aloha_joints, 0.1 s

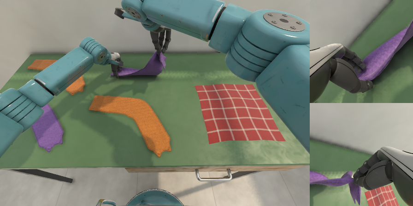R joints 102 -5 -86 53 50 -98 93, 647 -22 978, 2 -2 -100, 78 -63 3, 0, tips 14 39 124, 21 48 125, 5 49 125. L joints 70 24 -58 66 37 -60 33, 694 184 820, 3 0 -100, -100 8 -3, 33, tips 15 -23 125, 21 -70 126, 4 -71 125. Torso joints 244. Base. Head 0 54. Camera 167 0 1288, 58 0 -81, 0 -100 0
[1.216, 0.417, -1.013, 1.157, 0.641, -1.049, 0.582, 0.34, 0.015, -0.023, 0.125, 0.021, -0.070, 0.126, 0.004, -0.071, 0.125, 1.780, -0.087, -1.507, 0.934, 0.880, -1.708, 1.631, 0.00, 0.014, 0.039, 0.124, 0.021, 0.048, 0.125, 0.005, 0.049, 0.125, 0.244, 0.000, 0.000, 0.000, 0.000, 0.948]

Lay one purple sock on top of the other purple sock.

[1.205, 0.409, -1.014, 1.137, 0.633, -1.027, 0.579, 0.25, 0.015, -0.028, 0.125, 0.021, -0.064, 0.126, 0.004, -0.066, 0.125, 1.780, -0.091, -1.507, 0.924, 0.880, -1.704, 1.627, 0.00, 0.018, 0.067, 0.112, 0.019, 0.031, 0.117, 0.005, 0.040, 0.120, 0.244, 0.000, 0.000, 0.000, -0.001, 0.948]
